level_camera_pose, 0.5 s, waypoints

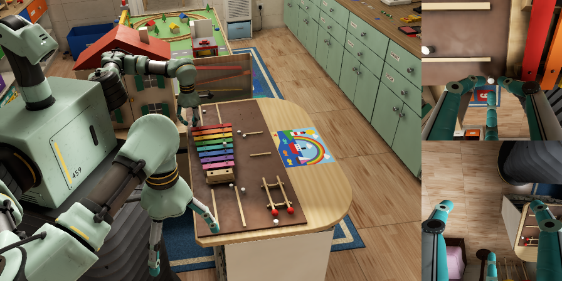R -116 565 465, 0 100 0, 35 0 93, 142, tips 0 -82 147, 71 41 147, -71 41 147. L -142 818 1263, 0 100 0, 58 0 -82, 26, tips 0 21 147, 18 -11 147, -18 -10 147. Base. Camera 863, -4 59 81, 100 7 0
R471641366500600500535500593142t500500500i500500500m500500500 L464704566500600500558500418026t500500500i500500500m500500500 B500500500

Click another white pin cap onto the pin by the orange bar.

L464710566500600500558500418025i500500499
